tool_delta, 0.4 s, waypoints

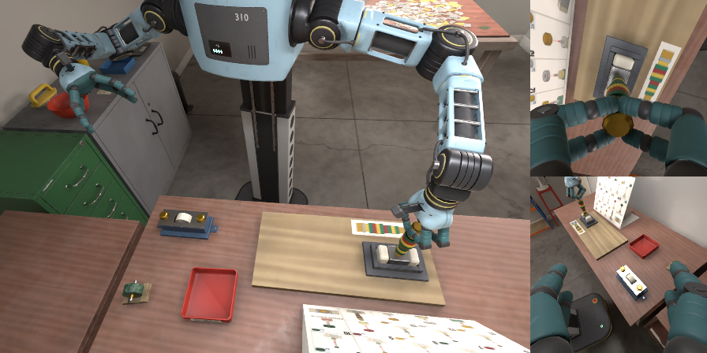R -415 391 568, 67 55 -50, -66 12 -74, 112, tips 19 -66 131, 19 66 131, -19 66 131, -19 -66 131. L 317 587 309, 0 100 0, -16 0 99, 0, tips 19 5 108, 19 -6 108, -19 -10 107, -19 11 108. Base. Camera 775, -4 76 64, 100 6 0

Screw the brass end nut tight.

R500500500500500500500 L499500499500500524500t500497498i500506495m500505496r500494496 B500500500
